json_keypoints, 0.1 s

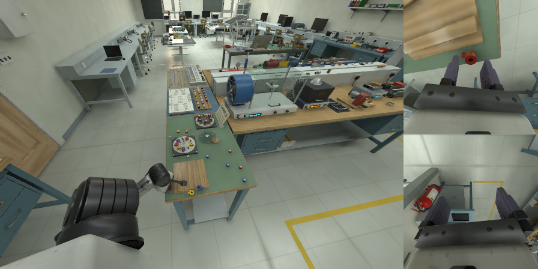R 363 -514 478, 0 0 -100, 0 100 0, 94. L 134 442 43, 7 13 -99, -64 -76 -14, 44. Base. Head 69 45. Camera 189 76 751, 25 67 -70, 93 -36 0
{"right": {"points": [363.3, -513.7, 598.5, 363.4, -570.8, 478.5, 363.3, -456.8, 478.4]}, "left": {"points": [125.7, 426.4, 161.6, 113.6, 417.2, 38.3, 154.7, 465.9, 47.5]}, "base": [0.0, 0.0, 0.000], "head": [1.206, 0.778]}

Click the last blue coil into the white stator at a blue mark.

{"right": {"points": [363.1, -513.5, 598.4, 363.2, -570.6, 478.5, 363.1, -456.6, 478.4]}, "left": {"points": [126.6, 423.9, 173.1, 118.1, 419.4, 50.5, 152.7, 459.4, 58.3]}, "base": [-0.1, 0.0, 0.000]}
